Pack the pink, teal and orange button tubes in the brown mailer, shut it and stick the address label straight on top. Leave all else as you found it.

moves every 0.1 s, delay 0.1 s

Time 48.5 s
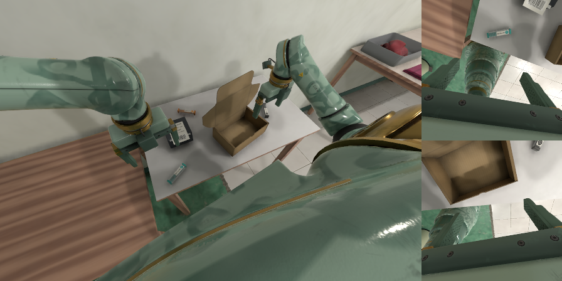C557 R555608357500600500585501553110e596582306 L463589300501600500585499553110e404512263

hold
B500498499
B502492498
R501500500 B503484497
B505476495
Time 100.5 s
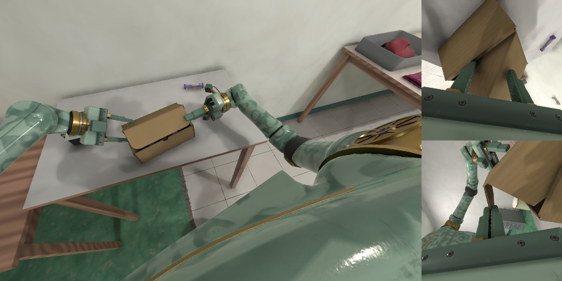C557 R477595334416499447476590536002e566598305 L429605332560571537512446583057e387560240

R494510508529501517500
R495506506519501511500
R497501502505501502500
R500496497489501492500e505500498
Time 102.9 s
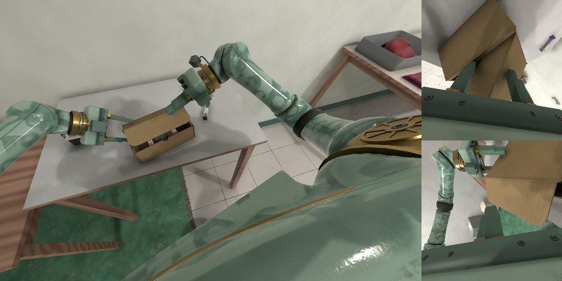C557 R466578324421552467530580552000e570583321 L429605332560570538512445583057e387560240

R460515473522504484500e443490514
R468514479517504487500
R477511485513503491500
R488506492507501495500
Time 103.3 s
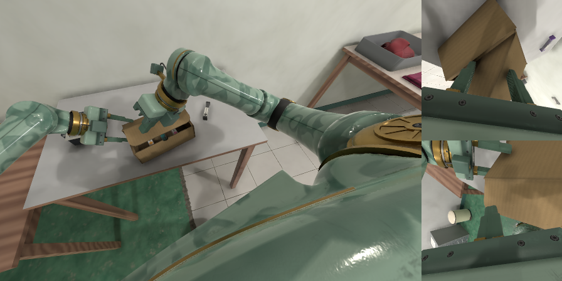C557 R450583313433574491548552570000e549579327 L429605332560570538512445583057e388560240

R496502497
hold
hold
R499511502
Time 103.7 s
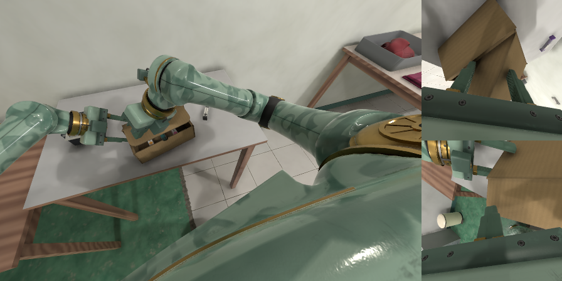C557 R447585310437577496551545573000e543578327 L429605332560570538512446583057e387560240

R499521503
R498525504
R497524506
R494524510
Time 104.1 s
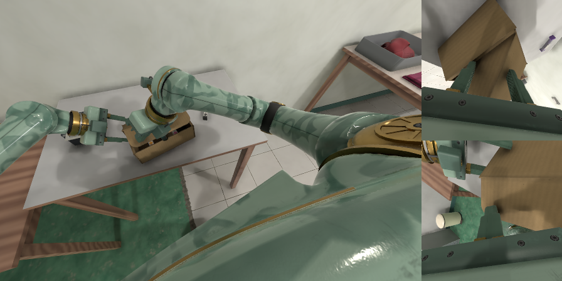C557 R446591311437577496551546573000e545582324 L429605332560570538512446583057e387560240

R492521514
R491516517501501500500
R490512517
R493506511
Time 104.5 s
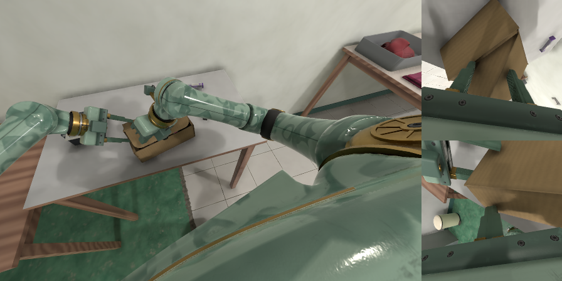C557 R444600316437577496551546573000e546585322 L428605332560571538512445583058e387560240

L503506499499500501500
R499504500 L504507499496500507500
R500509498 L505509500492501513500
R500510497 L505510501490501515500
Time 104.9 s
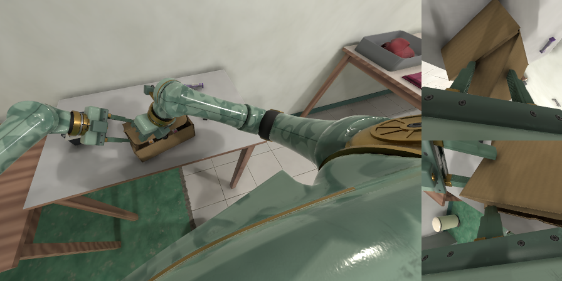C557 R442603319437578497552545573000e545586321 L429606332557573537513447584058e387559240

R501510498 L505510500489501516500
R501510497 L504510499489501517500
R501509497 L503510500490500516500
L502508499493500511500
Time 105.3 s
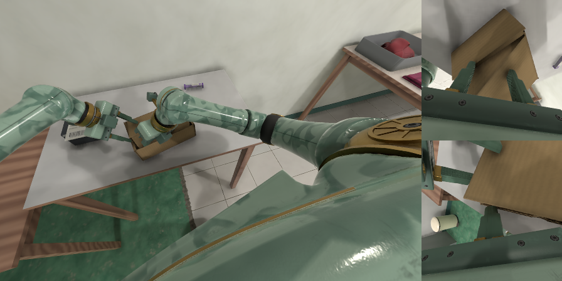C557 R443608317437578497552545573000e547588319 L430608333540588526523463590058e391552249

R500501499
R500500500
hold
R501498499
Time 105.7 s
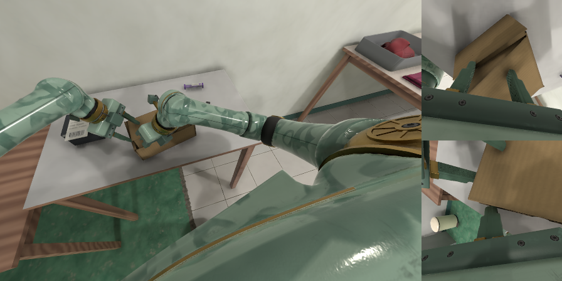C557 R443609317437577497552545573000e547589318 L430608333532592521526470592057e393549252

R504490493e501500500
R506479489e500497503
R505466493
R503459502
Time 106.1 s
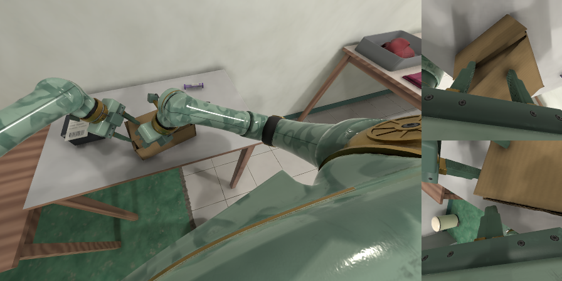C557 R445604315437577497552545573000e547588319 L430608333532592521526470592058e393549252

R505467517
R510482532
R513496541500501500500
R513505541 L500504498
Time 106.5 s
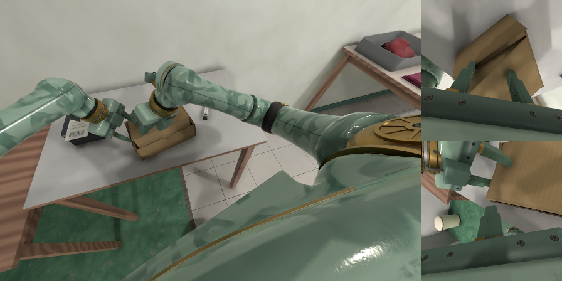C557 R447592321437577497552545573000e548581326 L430608333532592521526470592058e393549252

R512511534 L498499497
R510513525 L495492495
R507514512e508508493 L492486492
R505517502 L489483488
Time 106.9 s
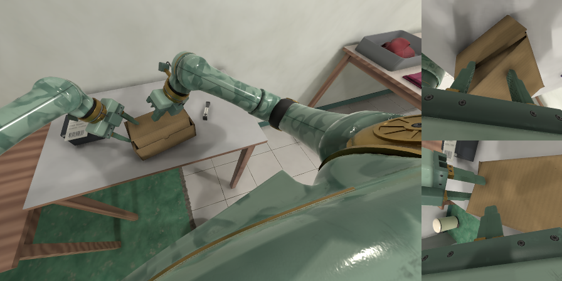C557 R452595335437577497552546572000e554580326 L430607332531593520526471592058e392548251

R504520496 L488482486
R503522495 L487482486
R503521496 L487483486
R502520497 L489485488
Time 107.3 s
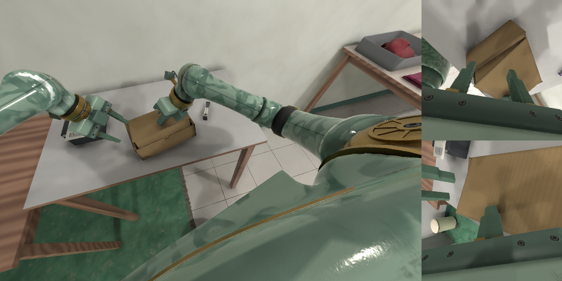C557 R454603335436577497552545572000e556584322 L424600327531593520526471592058e387544246

R501516498 L494491492
R501512499 L498497497
R500506500
R500502500
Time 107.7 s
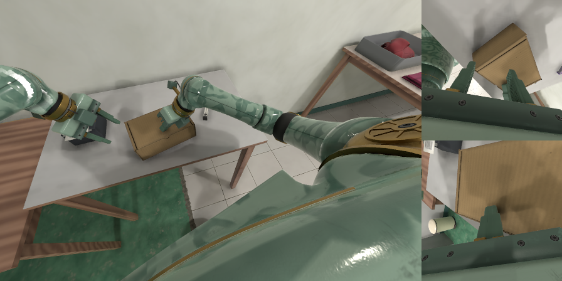C557 R454610335436577497552546572000e558587320 L421596324531593520526471592058e384542243

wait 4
L500500500
hold
hold
R500490500499501500500 L486505497508499498476
R500480501498501499500 L471510495517497496500
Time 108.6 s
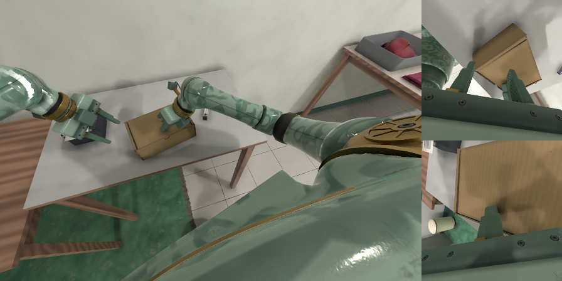C557 R454611335436577497552545572000e557587320 L421596324531593520526471592058e384542243

R497471510496502498500 L458513491524495494500
R496471519493504497500 L453513491527494493500
R497478525492504497500 L451513491529494492500
R497487524494503498500 L451512491529495493500
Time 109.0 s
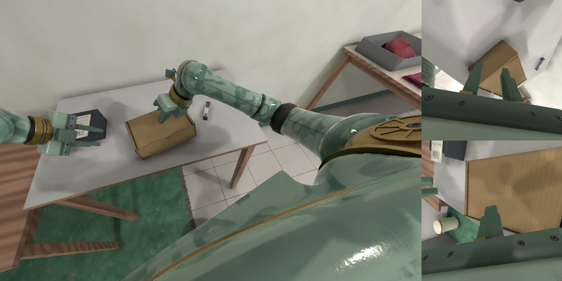C557 R454601339438579495556548568000e554581325 L406601321536579549518443580034e377552222

R498494514 L453510490527495494500
R499497505499501500500 L455509491526495494500
L456509494525495494500
L457509498525494494500
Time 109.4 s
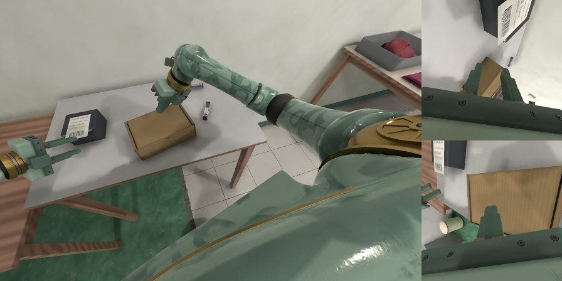C557 R453597345440579492558551563000e551577328 L385605317537550578506415552034e378565204

L468509507523495494500e528543513
L483508515518496495500e528537525
L495506513510498497500
L501501506504499499500
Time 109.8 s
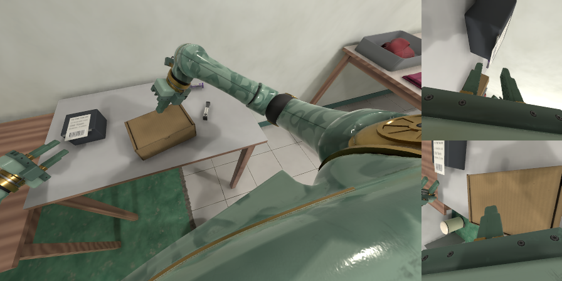C557 R453597345440579492559551563000e551577328 L371609319534521592496403524034e388582208

hold
hold
hold
hold
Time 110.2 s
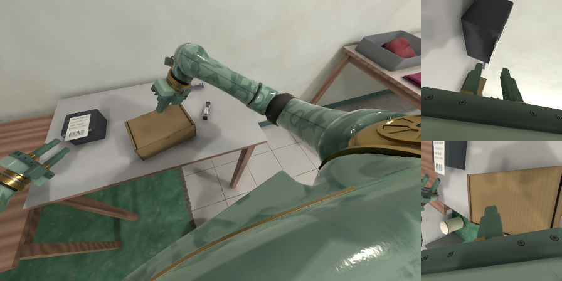C557 R453597345440579492559551563000e551577328 L371610320533517593495402520034e390583209

hold
L502499500
hold
hold
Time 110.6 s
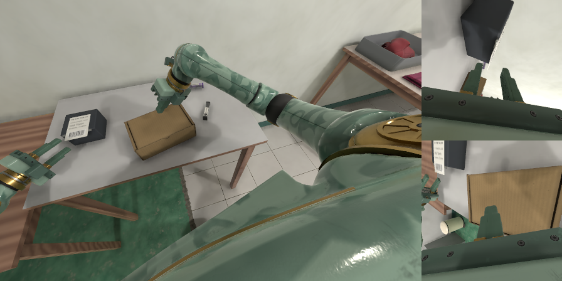C557 R453597345440579492559551563000e551577328 L371610321533517593495402520034e390583209

hold
L503500509500498500500
L505500517500497500500e509507513
L507501519
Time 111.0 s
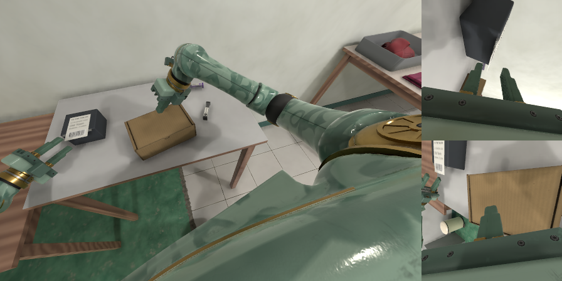C557 R453597345440579492559551563000e551577328 L372610323532517593494402520034e391584210

L506502516500499500500
L505502515
L504502514
L503501509
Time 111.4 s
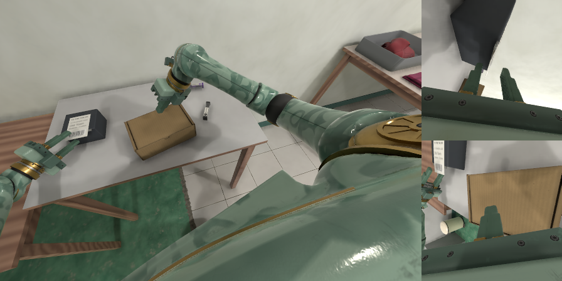C557 R453597345440579492559551563000e551577328 L375611330531517594494402520034e394585217

hold
hold
L500499499500500500466
hold
hold
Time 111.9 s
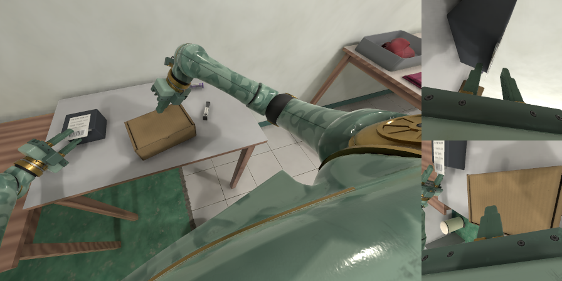C557 R453597345440579492559551563000e551577328 L375611332531517594494402520034e394585219

hold
hold
hold
hold
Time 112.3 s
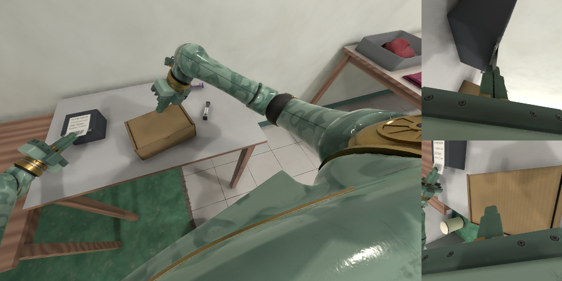C557 R453597345440579492559551563000e551577328 L375611332531517594494402520000e394585219

hold
R505494513493504497500 L501490496
R509487525486508494500 L502479493
R510484529484508493500 L503469491
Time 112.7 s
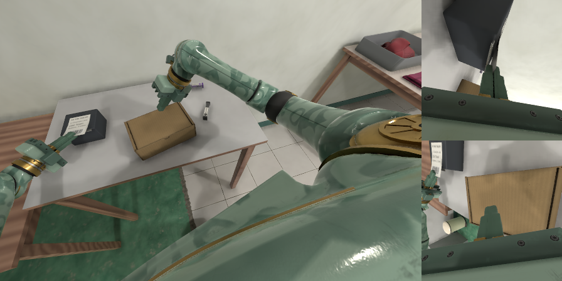C557 R454596349442580489562553557000e551575329 L375608331531517594494402520000e394585218

R508486524486507494500 L505463493500500500500
R505491514492504497500 L515461498499500500500
R502496504497502499500 L527461503498500501500
L539470507496501503500
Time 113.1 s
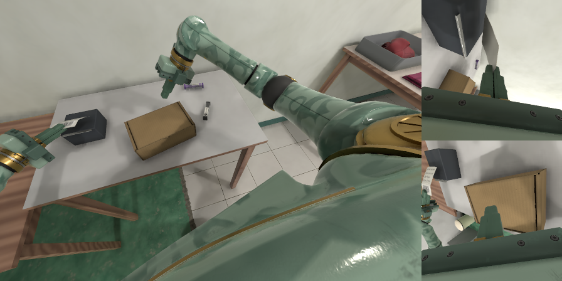C557 R457591357446582479570557543000e547567334 L380593329530519593494403521000e388580210

L548482510495501504500e482472501
R500500500 L552493510494501504500e485472508
L551500508494501504500e490477512
L549503506496501503500
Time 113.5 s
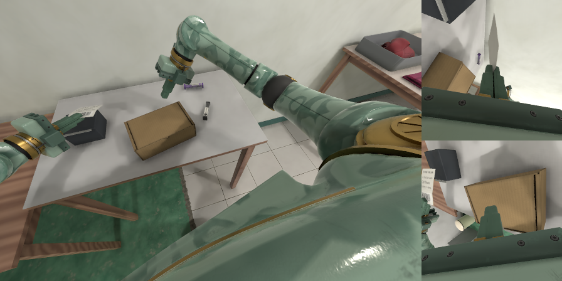C557 R456591357446582480571557542000e547567334 L399587333530527591500404529000e381570210

L547505505498499501500
L550506504500496500500
L551504504503493499500
L551504504506491498500
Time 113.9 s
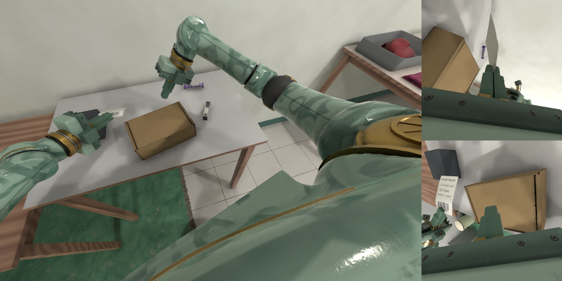C557 R456592357446582480571557542000e547567334 L421589335527530592501405531000e385574215

L552504504507489497500
L552505503507488497500
L550506503506489497500
L543507502504492498500
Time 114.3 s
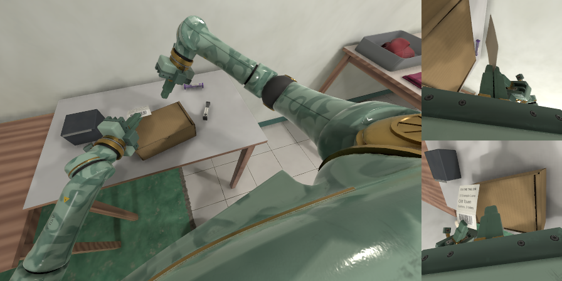C557 R456591357446582480571557542000e547567334 L443591337514520597492403522000e411599217

L534507501503495499500
L519504500
L507501499501499500500
hold
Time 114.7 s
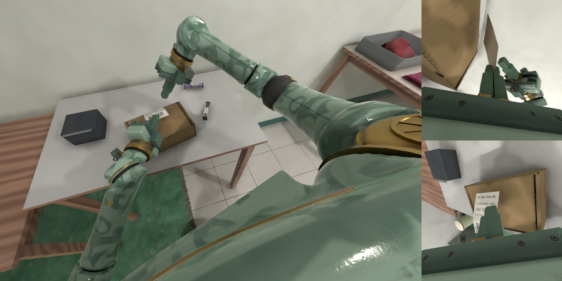C557 R456591357446582480571557542000e547567334 L454594338508517598490402518000e432607217

L500500500
R499501499 L500501500
R494508497 L499509500
R488516495 L498518501
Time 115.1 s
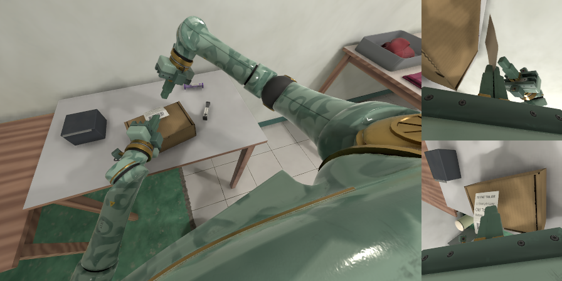C557 R456592357446582480571557542000e547567334 L454594338508516598489402517000e433608216

R484520495 L498522500
R484520494 L500519499e498501495
R485520494 L501517497e499501495
R486519495 L502516497e502502495
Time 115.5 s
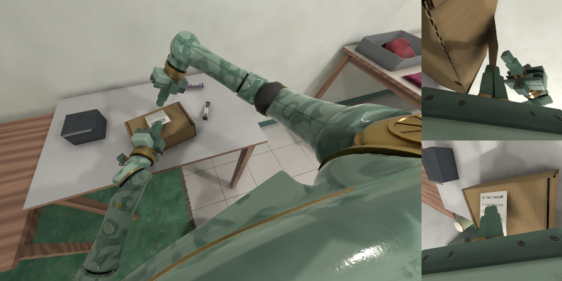C557 R449600354446582479571557542000e542570332 L454603338508517598490402517000e433608214

R487518495 L501510498e503501496
R489518496 Le501500499
R492515497
R496511498
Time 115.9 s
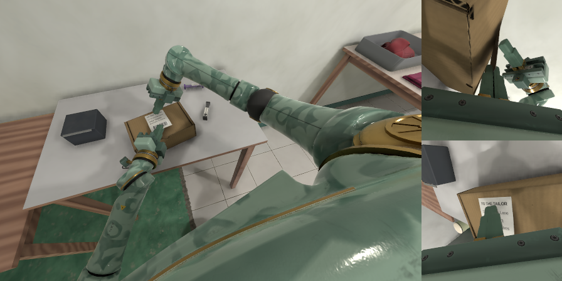C557 R444608353446582479571557542000e537573329 L454606337508517598489402517000e434609213

R499508499
R501507500
R501507500
hold
